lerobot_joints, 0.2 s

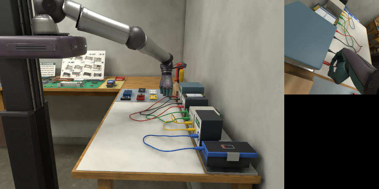R joints -20 109 82 37 70 -94 -21, 565 322 41, 9 18 -98, -11 -98 -19, 0, tips 17 37 106, 19 53 108, 7 43 68, -10 41 61, -21 40 55. Torso joints 899. Base. Camera 439 -809 377, -3 96 -27, 100 3 0
{"j1.pos": -19.8, "j2.pos": 108.6, "j3.pos": 82.5, "j4.pos": 37.2, "j5.pos": 70.4, "j6.pos": -93.5, "j7.pos": -20.7, "grip.pos": 0, "thumb_x.pos": 17.3, "thumb_y.pos": 37.4, "thumb_z.pos": 106.3, "index_x.pos": 18.9, "index_y.pos": 52.8, "index_z.pos": 108.2, "middle_x.pos": 6.7, "middle_y.pos": 43.4, "middle_z.pos": 67.7, "ring_x.pos": -9.5, "ring_y.pos": 40.8, "ring_z.pos": 60.8, "little_x.pos": -21.5, "little_y.pos": 39.8, "little_z.pos": 54.7, "t1.pos": 899.1, "forward.pos": 0.0, "left.pos": 0.0, "turn_left.pos": 0.0}

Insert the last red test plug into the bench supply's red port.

{"j1.pos": -20.5, "j2.pos": 108.5, "j3.pos": 82.6, "j4.pos": 35.4, "j5.pos": 70.6, "j6.pos": -93.2, "j7.pos": -21.7, "grip.pos": 0, "thumb_x.pos": 18.2, "thumb_y.pos": 41.5, "thumb_z.pos": 104.3, "index_x.pos": 19.4, "index_y.pos": 48.7, "index_z.pos": 105.7, "middle_x.pos": 6.6, "middle_y.pos": 43.4, "middle_z.pos": 67.3, "ring_x.pos": -9.6, "ring_y.pos": 40.9, "ring_z.pos": 60.8, "little_x.pos": -21.2, "little_y.pos": 39.8, "little_z.pos": 54.8, "t1.pos": 899.1, "forward.pos": 0.0, "left.pos": 0.0, "turn_left.pos": 0.0}
